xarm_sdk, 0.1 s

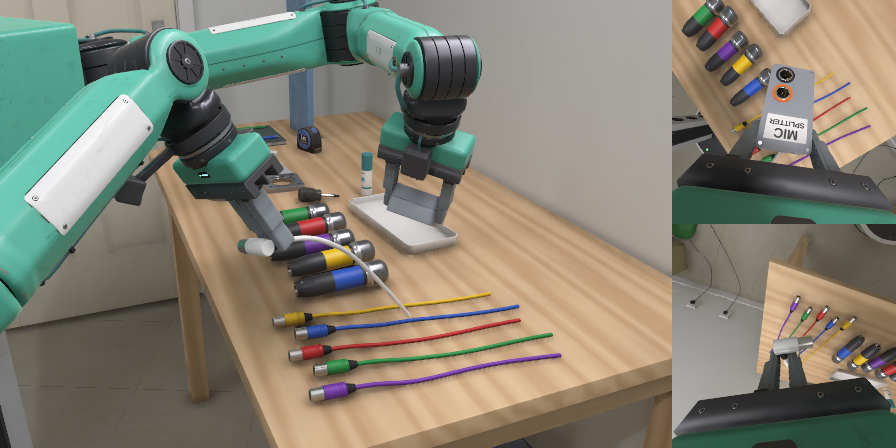R 505 99 239, 35 36 -87, -93 23 -28, 12. L 559 345 203, -22 25 -94, 97 13 -19, 64. Camera 893 -409 535, -48 78 -40, 85 52 0
right.set_servo_cartesian([505.3, 99.4, 238.6, -162.3, 24.7, -96.4])
right.set_gripper_position(91)
left.set_servo_cartesian([558.7, 345.4, 203.2, -168.4, -16.0, 94.4])
left.set_gripper_position(493)

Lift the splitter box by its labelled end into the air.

right.set_servo_cartesian([485.6, 102.0, 278.6, -158.3, 21.7, -87.8])
right.set_gripper_position(3)
left.set_servo_cartesian([557.3, 301.7, 238.1, -165.0, -8.8, 97.6])
left.set_gripper_position(416)
